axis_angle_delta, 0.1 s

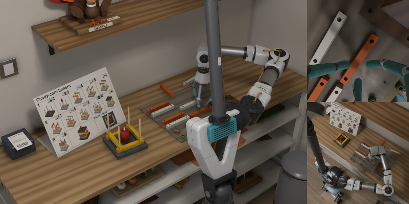R 465 -250 68, 0 1 -100, -99 -12 0, 34, tips 0 -24 199, 21 12 199, -20 12 199. Base. Camera -1100 1053 1482, 69 -45 -57, -54 -84 0

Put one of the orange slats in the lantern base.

position: 0.0 -0.5 -1.5; rotation: -0.08 -0.08 -0.99 3.3; gripper: 3.5; thumb: 0.0 0.1 -0.1; index: 0.0 0.0 0.0; middle: 0.0 0.0 0.0
base: 0.0 0.0 0.0
